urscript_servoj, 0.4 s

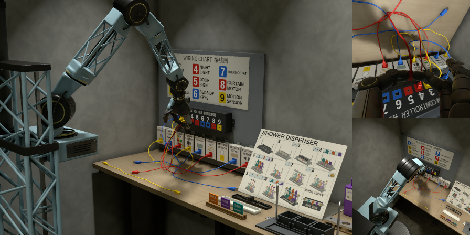R joints 42 34 39 115 6 16 -102, 745 -33 229, 41 29 -86, 3 94 33, 7, tips 0 -17 157, 30 94 176, 0 13 159, -30 94 177. Torso joints 511. Base. Camera -885 -1632 700, 69 70 -18, 71 -70 0
servoj([0.7415, 0.5864, 0.6805, 2.0157, 0.1035, 0.2749, -1.7825])
rq_move(243)
set_thumb([0.000, -0.017, 0.157])
set_index([0.030, 0.094, 0.176])
set_middle([0.000, 0.013, 0.159])
set_ring([-0.030, 0.094, 0.177])
set_torso([0.511])
set_base([0.000, 0.000, 0.0000])

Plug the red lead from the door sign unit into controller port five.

servoj([0.7483, 0.6234, 0.7010, 1.9774, 0.0903, 0.2821, -1.8063])
rq_move(255)
set_thumb([0.000, -0.004, 0.149])
set_index([0.030, 0.093, 0.177])
set_middle([0.000, -0.008, 0.146])
set_ring([-0.030, 0.092, 0.177])
